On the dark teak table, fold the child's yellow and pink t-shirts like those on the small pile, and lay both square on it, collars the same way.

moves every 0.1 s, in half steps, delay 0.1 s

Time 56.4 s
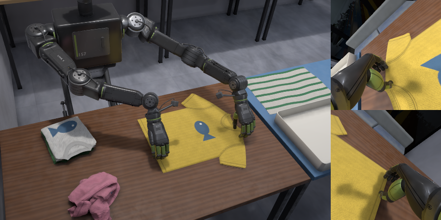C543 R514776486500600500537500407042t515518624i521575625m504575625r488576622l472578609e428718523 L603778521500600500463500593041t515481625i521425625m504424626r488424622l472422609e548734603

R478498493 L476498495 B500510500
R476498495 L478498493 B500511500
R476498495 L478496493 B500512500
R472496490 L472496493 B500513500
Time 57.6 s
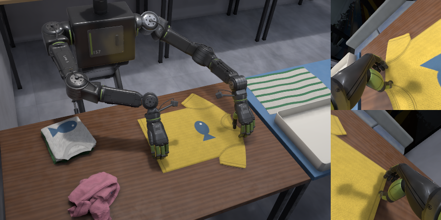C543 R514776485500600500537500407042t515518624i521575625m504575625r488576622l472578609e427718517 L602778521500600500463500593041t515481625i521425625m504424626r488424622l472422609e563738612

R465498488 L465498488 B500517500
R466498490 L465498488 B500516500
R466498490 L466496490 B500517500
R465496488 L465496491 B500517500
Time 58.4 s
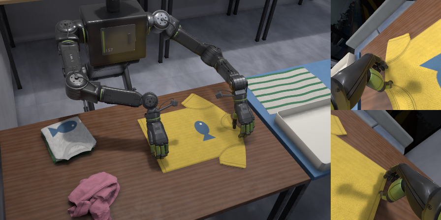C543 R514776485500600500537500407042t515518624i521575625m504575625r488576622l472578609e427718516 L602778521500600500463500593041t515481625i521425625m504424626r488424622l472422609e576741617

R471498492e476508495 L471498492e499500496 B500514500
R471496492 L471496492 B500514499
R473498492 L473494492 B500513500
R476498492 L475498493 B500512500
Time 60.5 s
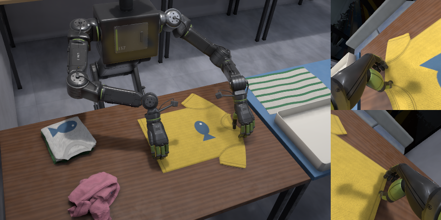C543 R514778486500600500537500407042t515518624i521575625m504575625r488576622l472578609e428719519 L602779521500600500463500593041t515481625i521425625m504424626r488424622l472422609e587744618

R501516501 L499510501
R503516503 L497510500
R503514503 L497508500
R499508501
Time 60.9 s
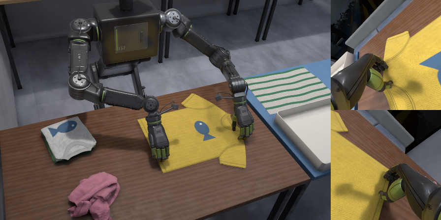C543 R515781486500600500537500407042t515518624i521575625m504575625r488576622l472578609e428721519 L602782521500600500463500593041t515481625i521425625m504424626r488424622l472422609e587745619

R499502501 L499498501
hold
L499498501
hold
hold
L497498500
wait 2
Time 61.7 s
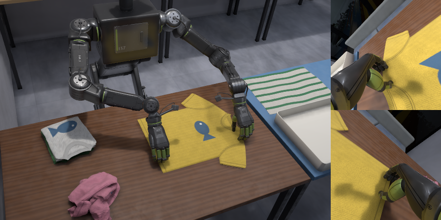C543 R515782486500600500537500407042t515518624i521575625m504575625r488576622l472578609e429721520 L602782521500600500463500593041t515481625i521425625m504425626r488424622l472422609e587745618

R497502500 L499502501i500499500
R497506500 L499506501m500500499
hold
hold
hold
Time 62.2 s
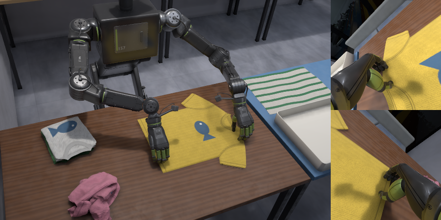C543 R515783486500600500537500407042t515518624i521575625m504575625r488576622l472578609e429722520 L602783521500600500463500593042t515482625i521425625m504425625r488424622l472422609e586745618

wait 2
R500500500
Lt499500500i501498501
Lt499500500
Lt499500499
hold
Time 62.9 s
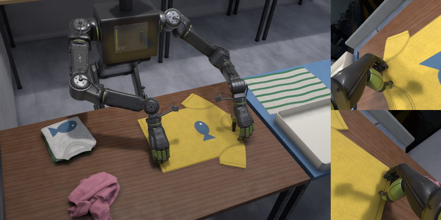C543 R515783486500600500537500407042t515518624i521575625m504575625r488576622l472578609e429722520 L603783520500600499463500593042t515482624i521426626m504425625r488424622l472422609e586745618

hold
R497502500 L499504501i500497500
R497504500m499501500 L499502501
R499504501
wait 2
Rt500504500i500497500m500498500r500496500l500496500 Lt500496500i500502500m500503500r500504500l500504500
Rt501513498i500494499r500494500l500494500 Lt501487499i500507499r500506500l500506500
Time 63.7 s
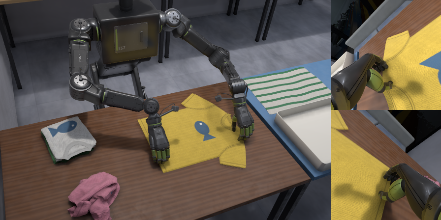C543 R515784486500600500537500407041t515518624i521575625m504575625r488576622l472577609e429722520 L603783520500600500463500593041t515482624i521425625m504425625r488425622l472423609e586745618

Rt502526494i500487498m501494499 Lt502473494i499514497m500506499
Rt503532490i500483496m501491498r500495500l501496500 Lt503466489i499520495m500509498r500504500l500504500
Rt503528489i500484496m501490498r500495500l501496500 Lt503472489i499517496m500510498r500505500l500505500
Rt501514494i500489497m500492498r500494500l500494500 Lt501487495m500508499r500506500l500506500
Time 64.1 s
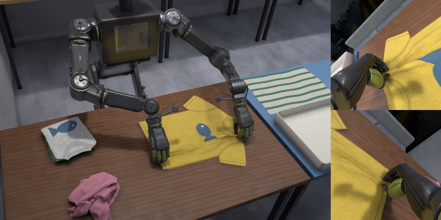C543 R515784486500600500537500407004t517545618i521561623m504567623r488569622l472572609e429722520 L603783520500600500463500593002t517454617i520440622m504433623r488431622l472428609e586745618

Rt500506499m500494500r500494500l500493500 Lt501497500i500507499m500505500r500507500l500507500
Ri499491498r500495500l500494500 Li500508498m500504500r500506500l500506500
Rt501508497i499489497m500496500r500496500l500496500 Lt501497500i500509498m500504500r500505500l500505500
Rt502514494i499486496m500494499r500496500l500496500 Lt501493498i500509498m500504500r500504500l501504500
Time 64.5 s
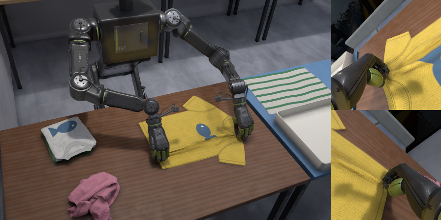C543 R515784486500600500537500407000t517547618i520560624m504560623r488562622l472563609e429722520 L603783521500600500463500593000t517451618i521444623m504441623r488439622l472437609e586745618

Rt502517491i500484494m500493498r500496500 Lt501489495i500510496m500504499r500504500l501504500
Rt503520489i500482493m500492498l500497500 Lt503483491i499515494m500506498r500504500l500504500
Rt503521488i499480492m500492497r500497500l500497500 Lt503482490i499516493m500506498
Lt504482490i499517493r500502500l500502500
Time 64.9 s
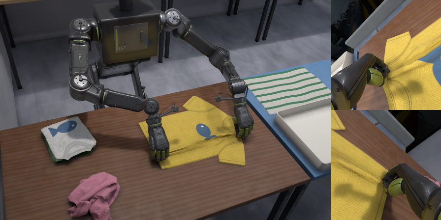C543 R515784486500600500537500407000t517549618i522560624m504557623r488558622l472560610e429722520 L603783521500600500463500593000t515449617i521444624m504445622r488443622l472441609e586745618

Rt503521488i499479492m500493497r500497500l500497500 Lt504481489i499518492m500506498r500502500l500502500
Rm501492497 Lt504481489i497518492r500502500l500502500
Rt504521487i500478491r500498500l500498500 Li495515494m501507498r500503500l500503500
Rt503522487i497478491m501492497r500498500l500498500 Lt503492496i496506499m501505499r500503500l500503500
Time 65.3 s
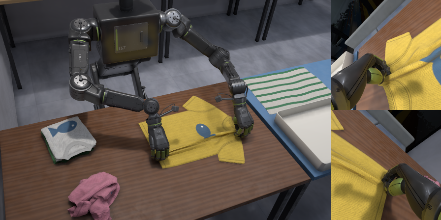C543 R515784486500600500537500407000t517551618i523559625m504556623r488555622l472557610e429722520 L603783521500600500463500593000t516436612i523456619m504449621r488446622l472444609e586745618

Rm500491497r500498500 Lt499522513i498491506m500498504r500505500l500505500
Lt499521513i498494505m499499504r500505500l500506500
Rt504523486i498477490r500498500l501498500 Lt500519512i498498503m500501503r500505500
Rt503524486m501492497r500498500 Lt501516509i499502500m500504501
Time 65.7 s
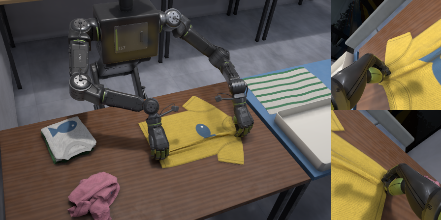C543 R515784486500600500537500407000t517551619i523558626m504553623r488553622l472555610e429722520 L602783521500600500463500593000t514439617i522449626m503449625r488452622l472450610e586745618

Rl500498500 L499502501t501514508i499505499m501504500
Rt504524485i499475489r500498500 Lt502511506i498507498m501503499
Rt504524485m500491496l500498500 Lt503497498i497516494m501507496
Lt505482488i495525488m502512493
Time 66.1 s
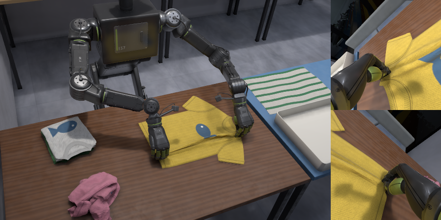C543 R515784486501600500537500407000t516552619i520559626m504553624r488551622l472553610e429722520 L603782520500600500463500593000t514440619i523447626m503451626r488453622l472451609e586745618

Rt505525484i500474488r500499500 Lt506476483i495528486m502514492
Rm502491495 Lt506477485i495524487m503513493
Rt505522486r500499500l500499500 Lt507479487m502509495
hold
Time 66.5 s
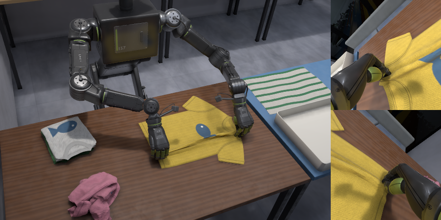C543 R515784486500600500537500407000t515554618i521557626m504550623r488550622l472552610e429722520 L602783520500600500463500593000t514437617i522453625m504456623r488453622l472451609e586745618

Rt505522486 Li496522488
Lt506480486
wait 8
R499500501 L499496501
R499498501
hold
hold
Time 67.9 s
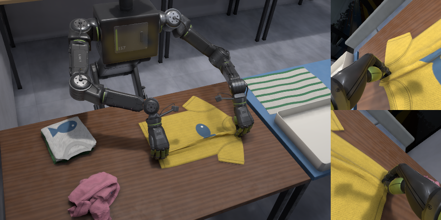C543 R515784486500600500537500407000t516554618i521557626m505550623r488549622l472551610e429722520 L603783521500600500463500593000t515436617i523452625m505458622r488453622l472451609e586745618

hold
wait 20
R497490500 L499490501
R496482501 L499480501
R496470501 L499468501
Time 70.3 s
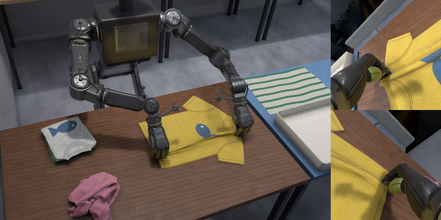C543 R515783485500600500537500407000t516554618i521557626m505550623r488549622l472551610e429722520 L603782521500600500463500593000t515436617i523452625m505458622r488453622l472451609e587745618

R497462503 L496460501
R497458503 L496458501
R497460503 L499460501
R496468501r500502500l500502500 L499466501
